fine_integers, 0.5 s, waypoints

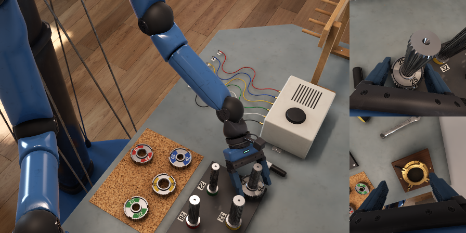R 331 -505 188, 6 -2 -100, -33 -95 0, 94. L 623 -73 49, 54 -49 -69, -67 -74 0, 76. Base. Camera 641 -656 1093, -24 55 -80, 92 39 -1
33069,-50479,18795,30833,-5183,1020,9400,62335,-7266,4949,24732,-9600,10658,7593,0,0,0

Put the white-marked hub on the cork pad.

33055,-50487,18807,30831,-5190,1019,9400,62304,-7321,5122,24731,-9608,10663,5970,-3,-7,1
